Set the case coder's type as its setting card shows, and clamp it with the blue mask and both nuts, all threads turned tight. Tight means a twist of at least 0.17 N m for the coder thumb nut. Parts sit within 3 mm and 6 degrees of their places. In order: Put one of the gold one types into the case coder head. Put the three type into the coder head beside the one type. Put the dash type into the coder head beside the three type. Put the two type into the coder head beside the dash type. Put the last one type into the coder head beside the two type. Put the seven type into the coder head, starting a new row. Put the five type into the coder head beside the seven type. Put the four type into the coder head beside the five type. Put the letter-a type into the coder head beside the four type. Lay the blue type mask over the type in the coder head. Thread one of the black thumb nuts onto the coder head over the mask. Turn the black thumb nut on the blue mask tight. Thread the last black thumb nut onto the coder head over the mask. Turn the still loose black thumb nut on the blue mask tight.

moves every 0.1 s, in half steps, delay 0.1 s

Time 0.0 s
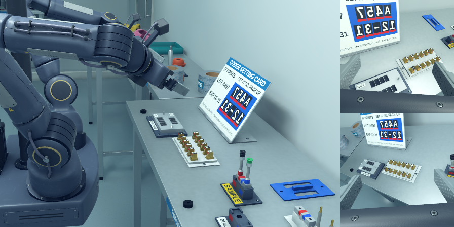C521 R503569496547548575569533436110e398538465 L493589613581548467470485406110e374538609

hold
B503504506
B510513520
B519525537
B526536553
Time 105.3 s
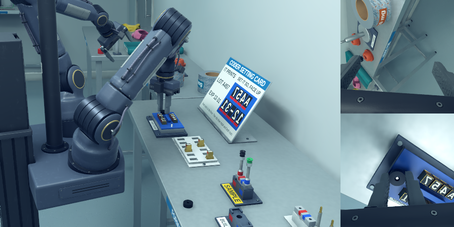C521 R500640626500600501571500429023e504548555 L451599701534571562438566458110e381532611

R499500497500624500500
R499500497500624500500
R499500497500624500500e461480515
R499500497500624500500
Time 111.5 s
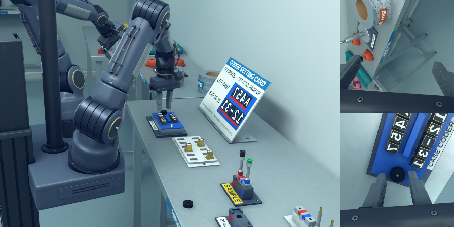C521 R500638627500600500430500428033e488540560 L451599701534571562438566458110e381532611

R499498497500376500500
R499498497500374500500
R499498497500376500500
R498500499500374500500
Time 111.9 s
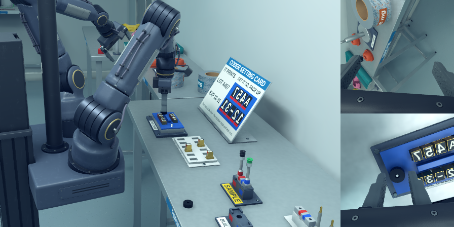C521 R500638627500600500512500401033e496543557 L451599701534571562438566458110e381532611

R498500499500374500500
R498502499500374500500
R498504499500378500500e526518493
R499510497500402500500
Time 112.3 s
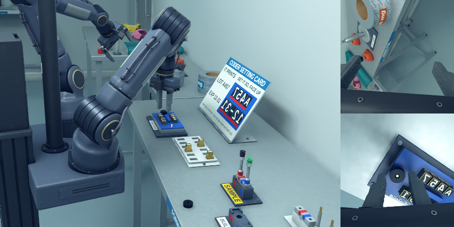C521 R500638627500600500585500447033e503548555 L451599701534571562438566458110e381532611

R499512497502426501500
R497512498502460501500
R498506499501486498480
hold
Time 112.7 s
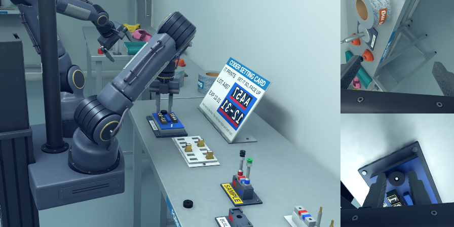C521 R500641627500600500599500489033e507551555 L452599701534571562438566458110e381533611

R499498497500500500500
R499498497
hold
hold
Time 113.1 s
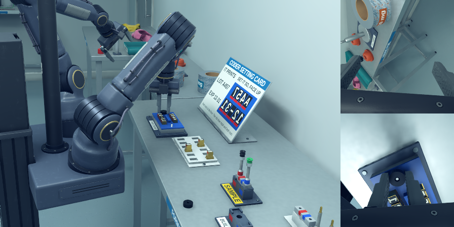C521 R500641627500600500599500490024e507551555 L451599701534571562438566458110e381533611

R498498499500508500500
R498498499500550500500
R498498499500594500500
R498500499500616500500
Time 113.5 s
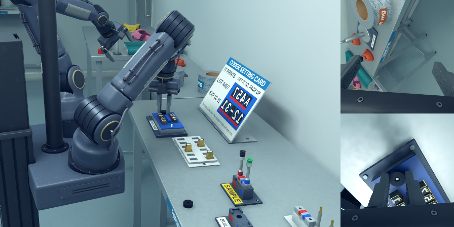C521 R500641627500600500595500467023e506550555 L451599701534571562438566458110e381533611

R498500499500622500500
R499500497500622500500
R499500497501624498500
R499500497501622498500
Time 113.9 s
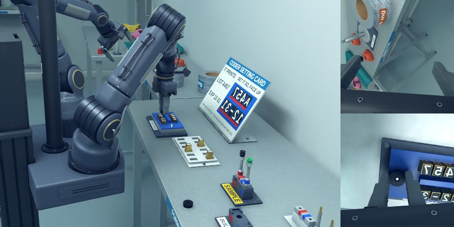C521 R500641627500600500535500406023e499546557 L451599701534571562438566458110e381532611

R499500497500622500500
R499500497500620500500
R499500497500622500500
R499500497500624500500
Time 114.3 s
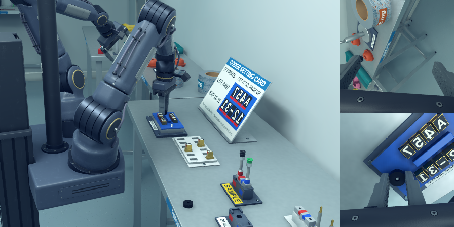C521 R500641627500600500451500413023e493542559 L451599701533571562438566458110e381533611

R499500497500620500500
R499500497500622500500e459488519
R499500497500622500500
R499500497500624500500
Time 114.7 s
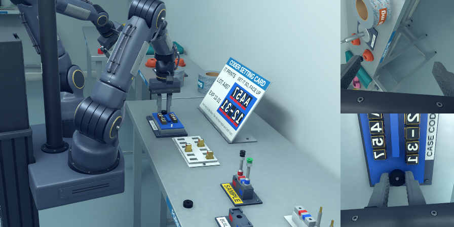C521 R500641627500600500404500471023e485540562 L451599701534571562438566458110e381532611

R499500497500624500500
R499500497500620500500
R499500497500620500500
R499500497500622500500
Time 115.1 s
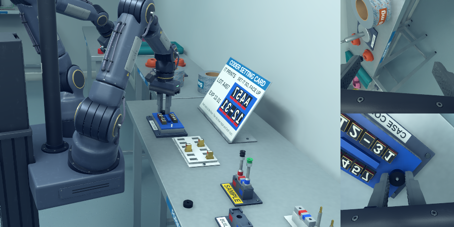C521 R500641627500600500423500564023e477538565 L451599701534571562438566458110e381532611

R499500497500622500500
R499500497500622500500
R499500497500622500500e452504526
R499500497500622500500
